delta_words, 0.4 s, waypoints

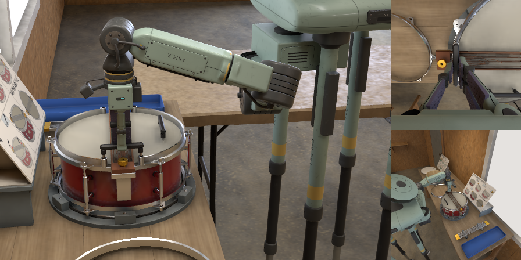R -162 627 1331, -1 100 0, -14 -1 99, 11. Base. Camera 1658, 0 41 91, 100 -1 0

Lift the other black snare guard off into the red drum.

R up 16 tipaway 0 close 5 B500500500
